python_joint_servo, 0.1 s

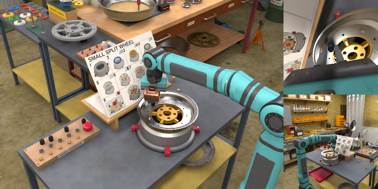R joints -17 -5 104 0 81 -127, 579 158 107, 0 0 -100, -58 -81 0, 25. Base. Camera -378 736 986, 70 -38 -60, -46 -89 2
arm.servo_j([-0.297, -0.092, 1.815, -0.002, 1.413, -2.225])
arm.gripper.move(0.025)
base.move(0.000, 0.000, 0.000)

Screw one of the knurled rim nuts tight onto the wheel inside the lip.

arm.servo_j([-0.295, -0.091, 1.815, 0.000, 1.414, -2.864])
